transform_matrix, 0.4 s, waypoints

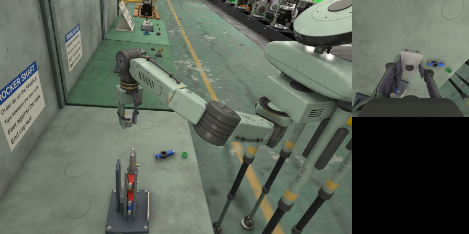R 718 -196 172, 0 0 -100, -97 -25 0, 37. Base. Camera 833 528 689, -33 -77 -55, -94 31 13
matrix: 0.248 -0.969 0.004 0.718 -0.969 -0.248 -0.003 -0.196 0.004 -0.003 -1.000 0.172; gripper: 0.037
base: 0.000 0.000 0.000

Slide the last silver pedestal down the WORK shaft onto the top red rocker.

matrix: 0.680 -0.733 0.000 0.726 -0.733 -0.680 -0.005 -0.119 0.003 0.004 -1.000 0.226; gripper: 0.000
